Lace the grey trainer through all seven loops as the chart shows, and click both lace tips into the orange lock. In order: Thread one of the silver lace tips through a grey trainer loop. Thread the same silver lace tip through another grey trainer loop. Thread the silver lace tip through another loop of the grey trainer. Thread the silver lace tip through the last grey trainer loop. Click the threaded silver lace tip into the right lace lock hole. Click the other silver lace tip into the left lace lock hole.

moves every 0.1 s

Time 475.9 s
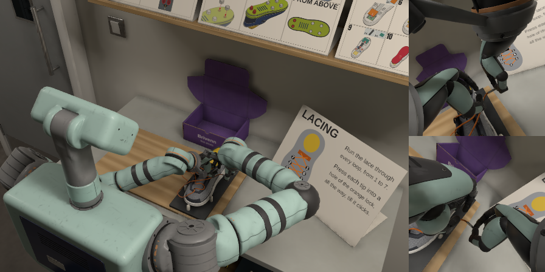C540 R521754487478597490549520585000t515534590i516544591m505537553e557690410 L512750493543590503454525415003t514472590i515449592m506464562e412742465

hold
L499498499
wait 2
L499498500
hold
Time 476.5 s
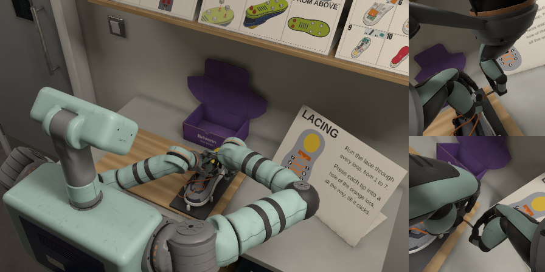C540 R521754487478597490549520585000t515534590i516544591m505537553e557690410 L512750493543590503454524415003t514472590i515449592m506464562e412741465

hold
hold
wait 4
L501501498499502499500e498497505
L504504497498503498500e497495509
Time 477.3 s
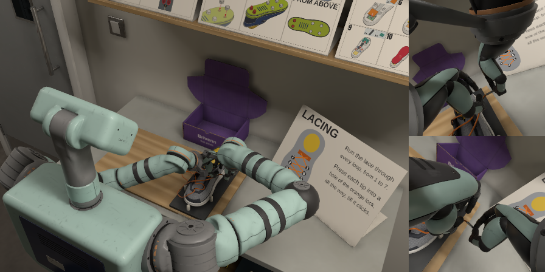C540 R521754487478597490549520585000t515534590i516544591m505537553e557690410 L513750492544590502453524415003t514472590i515449592m506464562e412741466

L506505496498504497500e497494509
L507506496498504496500e497494509
L506505496498504497500
L503503496499503498500
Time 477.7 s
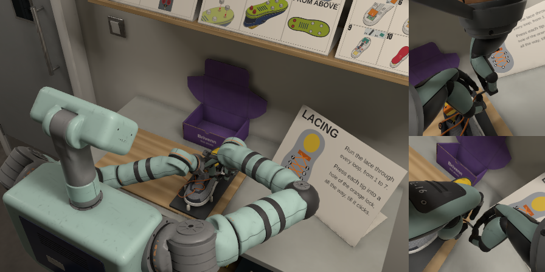C540 R520754487478597490549520585000t515534590i516544591m505537553e557690410 L516753491548588496450524417003t514472590i515449592m506464562e411738470

L501501498
hold
hold
Lt500498501i500503500
Lt500496501i500505500
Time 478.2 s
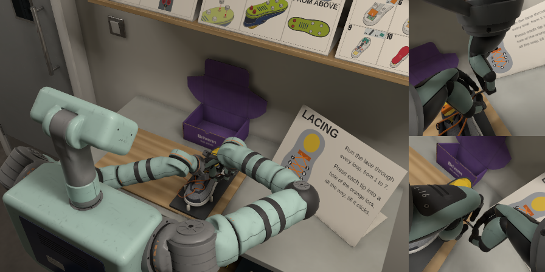C540 R520754487478597490549520585000t515534590i516544591m505537553e557690410 L517754490548587496449524418002t514471590i515449592m506464562e411739470

Lt500496500i500505500
Lt500496500i501505500
Lt500496500i501505500
Lt500501499i500501499
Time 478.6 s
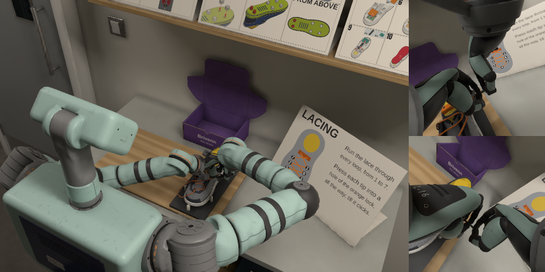C540 R520754487478597490550520585000t515534590i516544591m505537553e557690410 L517754490548587496449524418000t514467591i516455593m506464562e411739470

Lt501497497i501504497m500500499
Lt501493494i501508494m500500497
Lt502491495i502509495
Lt501492496i501508495m500500497
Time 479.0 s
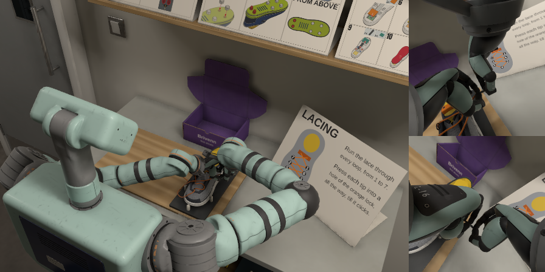C540 R520754487478597490549520585000t515534590i516544591m505537553e557690410 L517754490548587496449524418000t515467590i516455591m506464560e411739470

Lt501495498i501506497m500500497
Lt500496498i500505497
Lt501494497i499506496m500500497
Lt501495498i500504498
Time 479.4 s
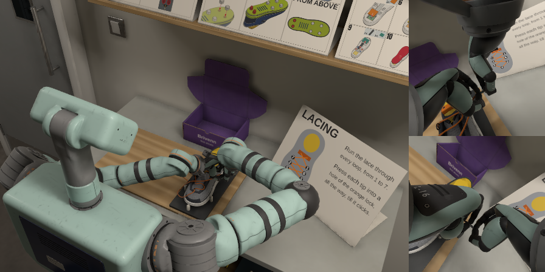C540 R520754487478597490549520585000t515534590i516544591m505537553e557690410 L517754490548587496449524418000t514468590i516456592m506463556e411739470

Rt500504498i501496498 Lm500500497
Rt500501499i500499499
Rt500499500i500501500
Rt500498500i500502500 Lm500499499
Rt500498500i500502500
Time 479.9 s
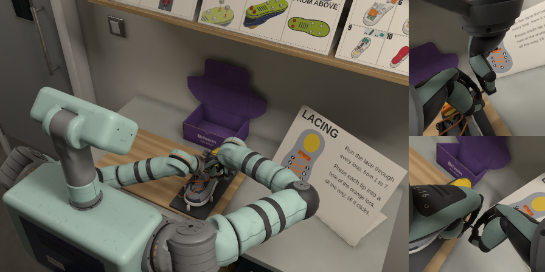C540 R520754487478597490549520585000t515533590i516545591m505537553e557690410 L517754490548587496449524418000t514467590i516455592m506463554e411739470

Rt500497500i500503500
Rt500497500i499504500m500499503 L499498499
Rt500497500i499504500m500499506
Rm500499506
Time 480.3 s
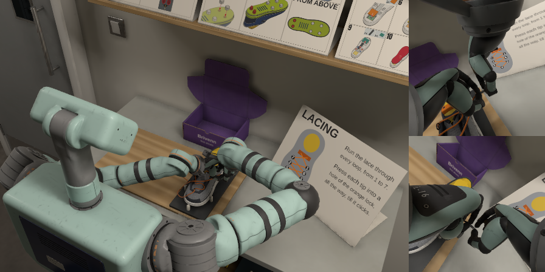C540 R520754487478597490549520585001t515529590i515550591m505536555e557690410 L517754490548587496449524418000t514467590i516455592m506463553e411739470

Rm500500505
R499498498m500500502
R502497497m500500502
R506495495m500500502 L499498499499500499500
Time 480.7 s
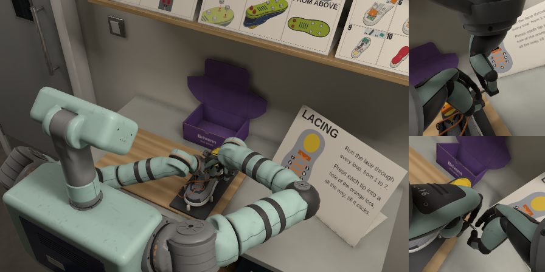C540 R521754487478597490550520585003t515528590i515551591m505536560e558689409 L517754490548587496449524418000t514467590i516455592m506463553e411739470

R510493493 L498497499498500498500
R513493493501501500500 L498494500498500496500
R515495494504503501500m500501501 L497491500496500493500
R518497496508506502500 L495489500494499491500
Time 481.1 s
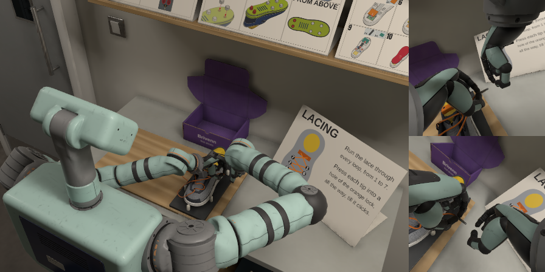C540 R527752485477597493551518584003t515528590i515551591m505536562e561688404 L516752490554584492450524417000t514467590i516455592m506463553e409739469

R518498497510509503500 L495487501493499490500
R516498497511510503500 L495487501493500489500
R513499497511509503500 L494486501493500488500
R509499498509507502500 L493486501493500488500
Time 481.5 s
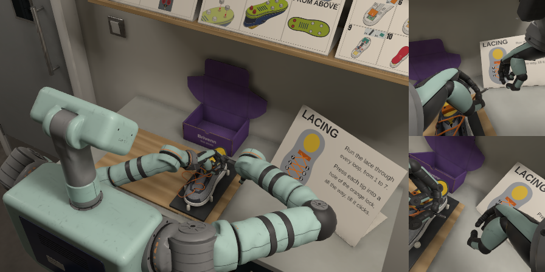C540 R534751484473596510561509579003t515528590i515551591m505537562e565691395 L515747491565574485454523414000t514467590i516455592m506463553e404741469

R506499499506505501500 L492485501493500488500
R503499499504503501500 L491485502493499488500
R501499499 L490485502493500487500
R500499499501501500500 L489485502493500487500t502495497i501505497m500500499e485502500
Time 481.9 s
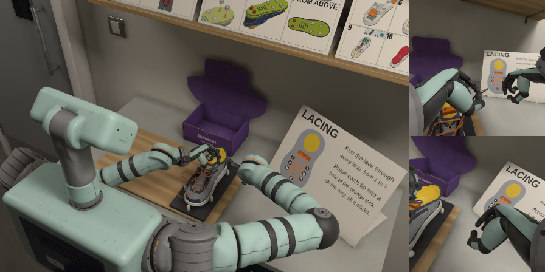C540 R537751484472594520566504575003t515528590i515551591m505537562e566693392 L512740491579557477459521411000t514467590i516455592m506463553e399743467

L485484502494500487500t502496497
L483483503494501487500
R498498500 L481483503494501486500t501495497
L480481503495501486500t501493497i501506497
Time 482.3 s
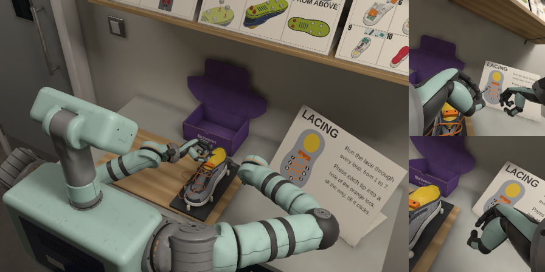C540 R537752484472594521566503575003t515528590i515551591m505537562e566693392 L506733492587540473462520410000t515468590i516456592m506463552e390745466

R499498499 L481477504495501487500t501492496i501507496
L485472503495501488500t501491495i502508495
L495464501496501489500t501490494i502509494
L504457500496501490500t502489493i503510493
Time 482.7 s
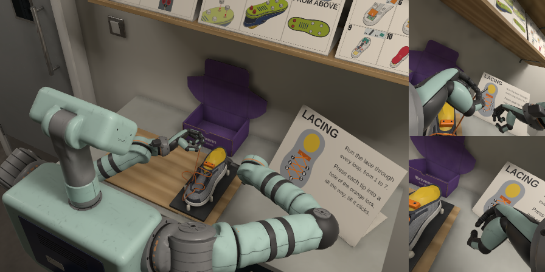C540 R537751484472594521566503575003t515528590i515551591m505537562e566693392 L500719494593519469466521408000t515468590i516456592m506463552e386744467

L510454498497501493500i502510493
L513456497499501495500
L512463497t501491495i502509495
L508472497t501492495i501508495
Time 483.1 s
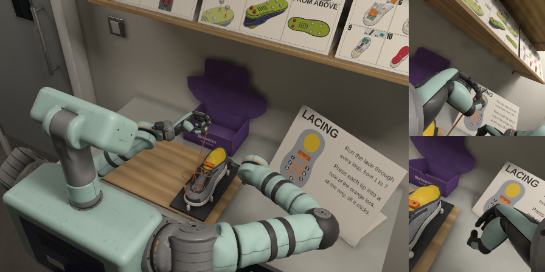C540 R537752484472594521566503575003t515528590i515551591m505537562e566693392 L505701493594511467466521408000t515468590i516456592m506463552e396741471

L503484498t500495497i500504497
Li500504497
L498498499
Lt501495498
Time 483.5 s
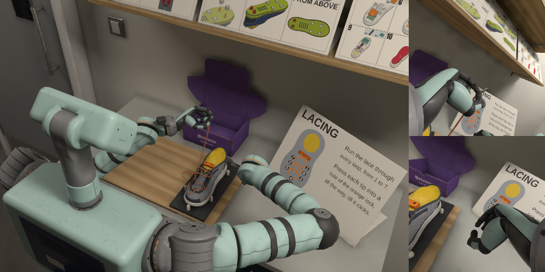C540 R537751484472594521566503575003t515528590i515551591m505537562e566693392 L506697493594511467466521408000t515468590i516455592m506463552e398740472

hold
L500497499
L500490500
L498485503e501491511
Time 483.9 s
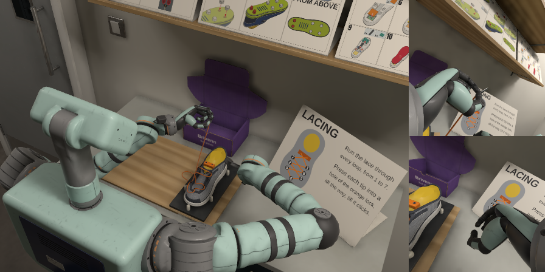C540 R537751484472594521566503575003t515528590i515551591m505537562e566693392 L507695493594511468466521408000t515468590i516455592m506463552e399739472

L490489508500500501500
L481495515502500504500
L473500522503500507500
L467505526504500509500
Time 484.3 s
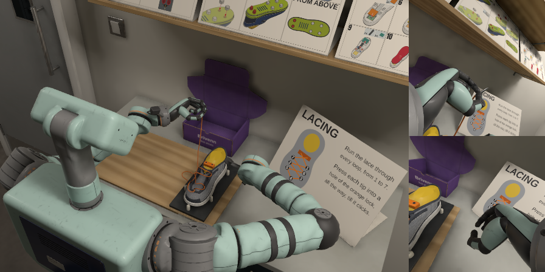C540 R537752484472594521566503575003t515528590i515551591m505537562e566693392 L499694500593517468465521409000t515468590i516455592m506463552e390733480

L464508528505500511500
L464511528506500512500
L465513527506500512500t501495497i501505497
L466514526506500513500
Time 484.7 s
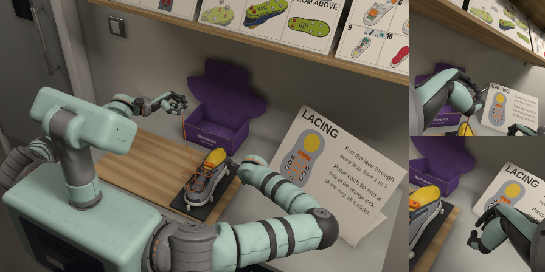C540 R537751484472594521566503575003t515528590i515551591m505537562e566693392 L484700513589536470461522410000t515468590i516455592m506463552e371720486

L467515524506500513500
L468517523506500513500
L470518521506500513500
L472519519506499513500
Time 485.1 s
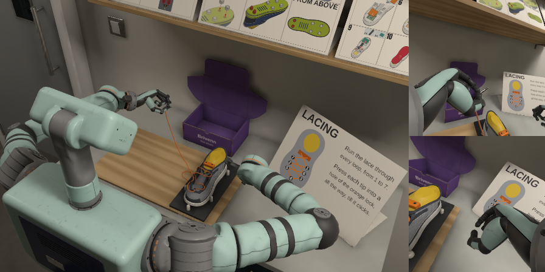C540 R537751484472594521566503575003t515528590i515551591m505537562e566693392 L469708523580555474457522412000t515468590i516455592m506463552e358708487

L475520516506499513500
L478522514506499513500
L482525509506498513500t501494497i501506497
R498498500 L486526505506497513500t501493496i501507496
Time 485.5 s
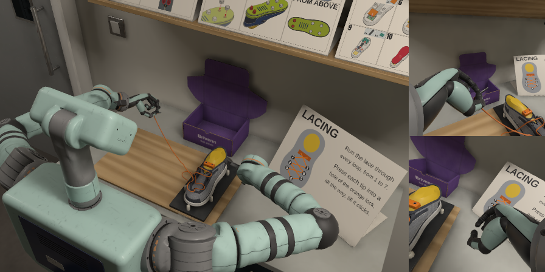C540 R537751484472594521566503575003t515528590i515551591m505537562e566693392 L459720530568571482455521413000t515468590i516455592m506463552e352704485

R492496503 L489527502506497513500t501492496
R484494507 L492527500506497512500t501493496i501506496
R476492510 L494528499506497512500t501495497i501504497
R470489513e490498524 L495529497506497512500
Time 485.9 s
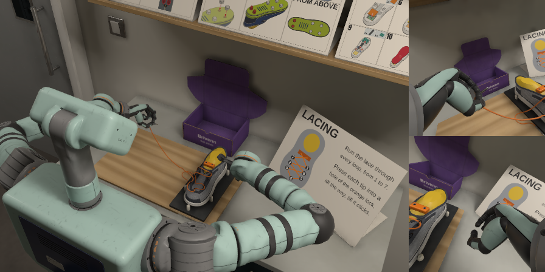C540 R532750487472594521566503575003t515528590i515551591m505537562e564694397 L455731531556583490455520413000t515468590i516456592m506463552e352707484

R464488517e486497530 L496529495506497511500
R459488519 L497528493505498509500
R457488520 L500527491504498507500
R457490520500499500500 L504524487504498505500
